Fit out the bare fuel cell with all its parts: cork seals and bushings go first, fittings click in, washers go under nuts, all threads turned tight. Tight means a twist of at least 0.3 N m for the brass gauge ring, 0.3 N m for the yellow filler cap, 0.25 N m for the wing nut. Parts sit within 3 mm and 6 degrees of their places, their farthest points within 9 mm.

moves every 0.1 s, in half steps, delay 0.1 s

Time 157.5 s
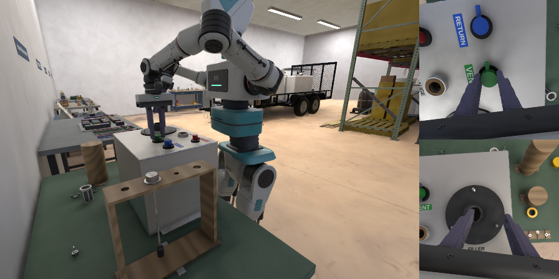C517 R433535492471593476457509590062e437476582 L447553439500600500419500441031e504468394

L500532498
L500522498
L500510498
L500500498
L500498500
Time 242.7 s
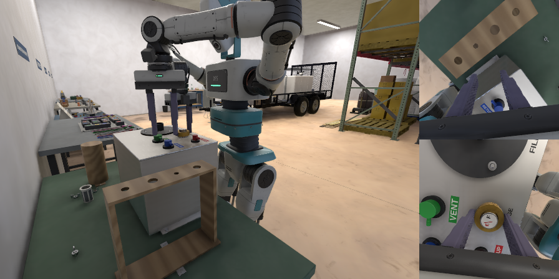C517 R470554458500600500578500563058e444461523 L468536388500600500401500489047e541467374

R500500500500500500511
hold
hold
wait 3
R500500500500496500500
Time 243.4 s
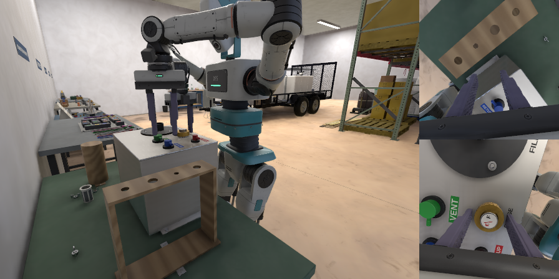C517 R470554458500600500578500563069e444461523 L468536388500600500401500489047e541467374

R500500500500474500500
R500500500500448500500
R500500500500422500500
R500500500500404500500
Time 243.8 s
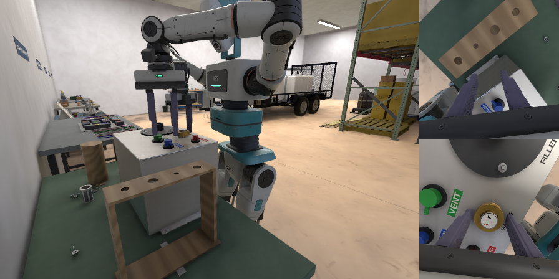C517 R470554458500600500550500587069e442464523 L468536388500600500401500489047e541467374

R500500500500394500500
R500500500500392500500
R500500500500392500500
R500500500500392500500
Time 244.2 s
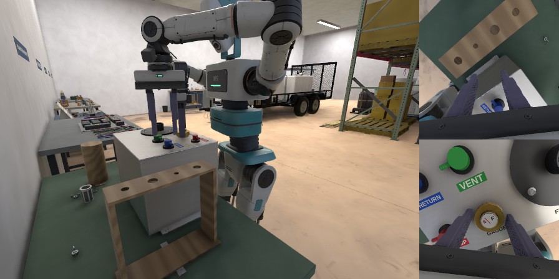C517 R470554458500600500473500596069e438470523 L468536388500600500401500489047e541467374

R500500500500392500500
R500500500500392500500
R500500500500392500500e494516501
R500500500500396500500
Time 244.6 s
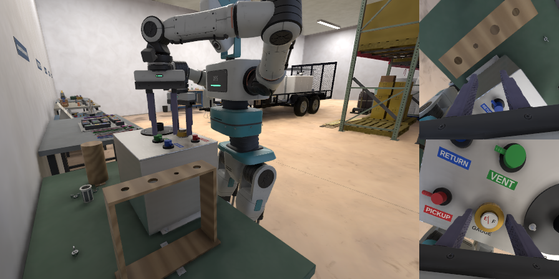C517 R470554458500600500411500546069e437475523 L468536388500600500401500489047e541467374

R500500500500414500500
R500500500500436498500
R500500500500464498500
R498500500500488500500
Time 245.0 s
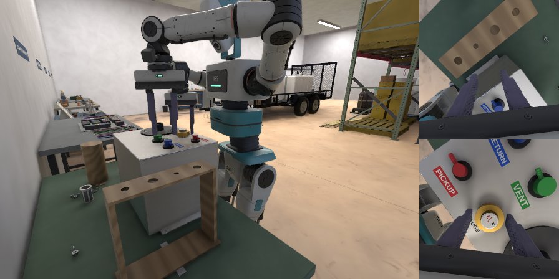C517 R470554458500600500400500498069e436478524 L468536388500600500401500489047e541467374

hold
R500500500500500500460
R500500500500500500460
R500500500500500500460
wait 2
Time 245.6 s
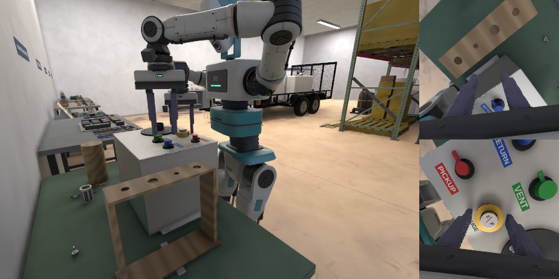C517 R470554458500600500400500497061e435478524 L468536388500600500401500489047e541467374

R500500500500500500490
R500500500500504500490
R500500500500524500490
R500500500500548500500
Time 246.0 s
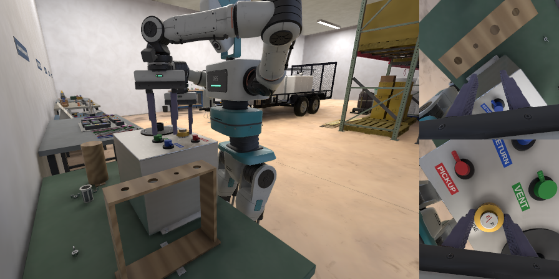C517 R470554458500600500400500501058e436478524 L468536388500600500401500489047e541467374

R500502500500574500500
R500502500500592500500
R500502500500600500500
R500502500500598500500e510472501
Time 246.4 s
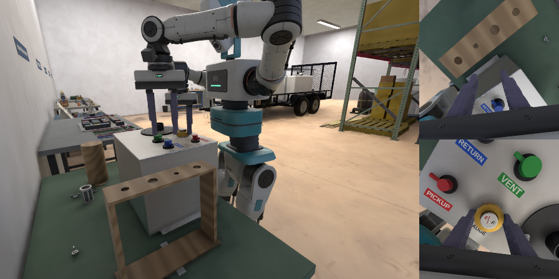C517 R470554458500600500417500556058e437475524 L468536388500600500401500489047e541467374

R500502500500584500500
R500500500500568500500
R500500500500546500500
hold
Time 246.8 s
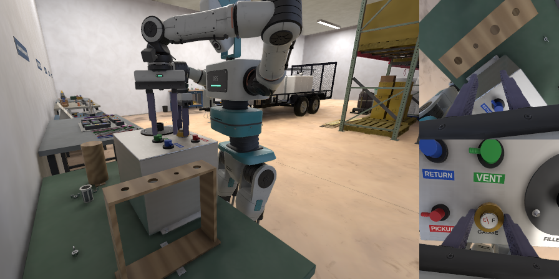C517 R470554458500600500453500588058e438471524 L468536388500600500401500489047e541467374

hold
hold
R500500498500512500513
hold
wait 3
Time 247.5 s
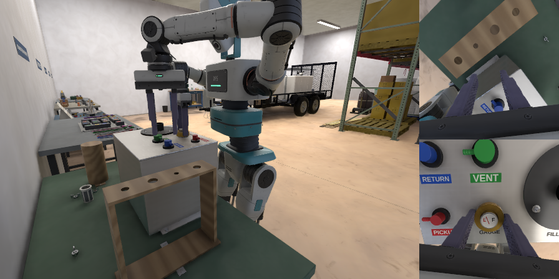C517 R470554458500600500456500590066e438471524 L468536388500600500401500489047e541467374

hold
hold
hold
R500484502
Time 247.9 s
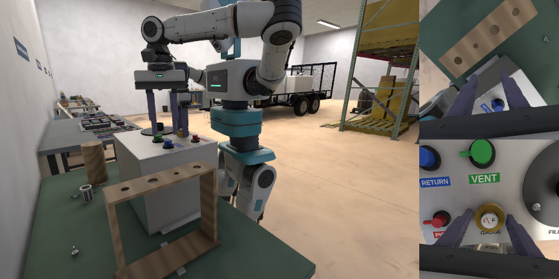C517 R470554457500600500460500592071e438471524 L468536388500600500401500489047e541467374

R498464504
R492446515
R483436532
R468444560
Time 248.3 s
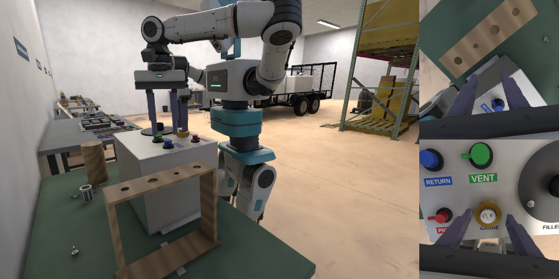C517 R469545460500600500460500592071e438466529 L468536388500600500401500489047e541467374

R457458581
R454474590
R457484585502500500500
R467490564
